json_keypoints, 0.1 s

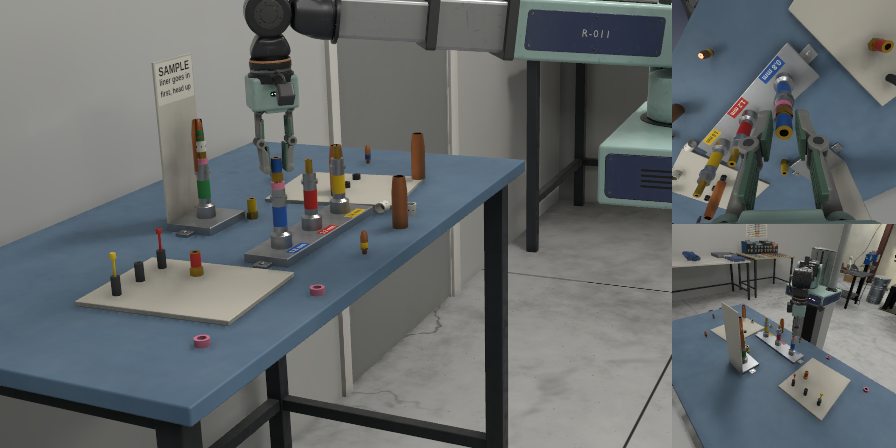R 609 366 992, 0 0 -100, 72 70 0, 23. Camera -205 1782 1388, 43 -85 -29, -90 -44 -5
{"arm": {"points": [608.6, 366.1, 1112.0, 593.7, 351.3, 991.9, 624.4, 381.2, 992.0]}}

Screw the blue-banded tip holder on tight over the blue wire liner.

{"arm": {"points": [609.0, 365.9, 1111.8, 605.9, 345.1, 991.8, 612.5, 387.5, 991.9]}}
